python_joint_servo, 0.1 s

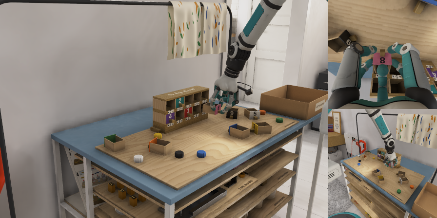R joints 24 39 106 17 20 -73, 606 -216 86, 29 -2 -96, 80 55 23, 42, tips 0 -35 147, 32 -11 147, 19 24 148, 13 -17 93, -29 -11 147. Torso joints 655. Base. Camera 83 1043 487, 51 -80 -30, -84 -54 1
arm.servo_j([0.421, 0.672, 1.850, 0.301, 0.355, -1.272])
arm.gripper.move(0.042)
arm.move_thumb(0.000, -0.035, 0.147)
arm.move_index(0.032, -0.011, 0.147)
arm.move_middle(0.019, 0.024, 0.148)
arm.move_ring(0.013, -0.017, 0.093)
arm.move_little(-0.029, -0.011, 0.147)
torso.move(0.655)
base.move(0.000, 0.000, 0.000)

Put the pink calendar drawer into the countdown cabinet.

arm.servo_j([0.421, 0.685, 1.824, 0.274, 0.379, -1.242])
arm.gripper.move(0.027)
arm.move_thumb(0.000, -0.035, 0.146)
arm.move_index(0.034, -0.011, 0.147)
arm.move_middle(0.006, 0.012, 0.141)
arm.move_little(-0.014, -0.002, 0.140)
